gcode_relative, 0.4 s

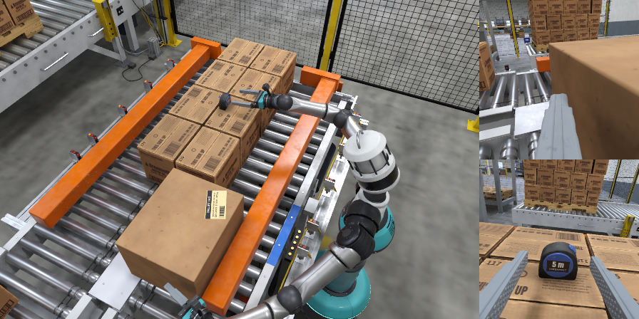R 695 -314 1076, 98 3 -18, 4 -100 0, 80. L 530 559 976, 95 -27 -12, -27 -96 5, 0. Camera 115 872 2165, 28 -59 -76, -90 -43 0

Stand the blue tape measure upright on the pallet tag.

T1 G91 G1 X30.1 Y-0.6 Z-35.3
T2 G91 G1 X0.0 Y0.0 Z0.0 A0.0 B0.0 C0.0 S0.5
